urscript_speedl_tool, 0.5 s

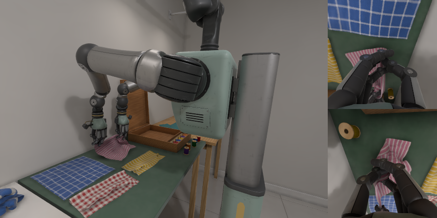R -259 362 998, -1 100 -1, 91 0 -41, 0, tips 0 5 140, 23 -16 138, 0 17 152, -23 -13 140. L -346 351 845, 1 100 0, -89 1 45, 0, tips 0 7 139, 23 16 138, 0 -5 148, -23 15 138. Base. Camera 437, 1 16 99, 100 -5 0

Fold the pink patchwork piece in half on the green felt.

speedl(in_tool([0.002, -0.036, 0.041, -0.01, 0.01, 0.04]), a=5) # right
rq_move(255) # right
set_thumb([0.000, 0.000, 0.000]) # right
set_index([0.000, 0.000, 0.000]) # right
set_middle([0.000, 0.000, 0.000]) # right
set_ring([0.000, 0.000, 0.000]) # right
speedl(in_tool([-0.007, 0.044, 0.059, 0.00, 0.00, 0.00]), a=5) # left
rq_move(255) # left
set_thumb([0.000, 0.000, 0.000]) # left
set_index([0.000, 0.000, 0.000]) # left
set_middle([0.000, 0.000, 0.000]) # left
set_ring([0.000, 0.000, 0.000]) # left
set_base([0.000, 0.000, 0.000])
